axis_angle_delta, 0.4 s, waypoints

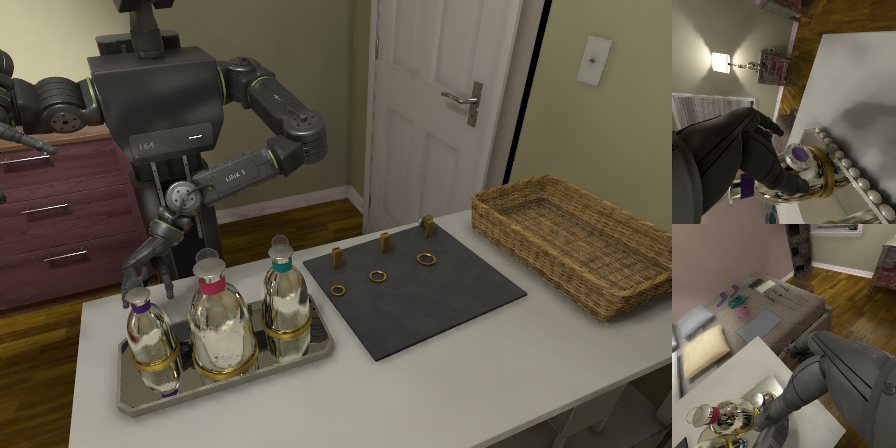R 443 -268 376, 55 57 -61, 44 -82 -37, 81, tips 13 -10 103, 18 89 104, 3 90 105, -11 90 102, -24 88 86. L 478 -157 94, 57 -11 -81, 17 99 -2, 46, tips 13 0 105, 12 -80 106, 5 -38 57, -8 -35 50, -19 -34 45. Base. Camera 1203 -150 673, -73 41 -55, 49 87 0

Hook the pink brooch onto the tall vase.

right position: 0.0 0.1 0.0; rotation: -0.87 0.50 0.02 0.2
left position: -2.2 15.5 3.7; rotation: 0.21 0.58 0.79 0.3; gripper: 5.5; thumb: 0.0 0.6 0.0; index: 0.0 -0.5 0.0; middle: 0.0 0.1 0.4; ring: 0.0 0.2 0.5; little: 0.1 0.1 0.5
base: 0.0 0.0 0.0
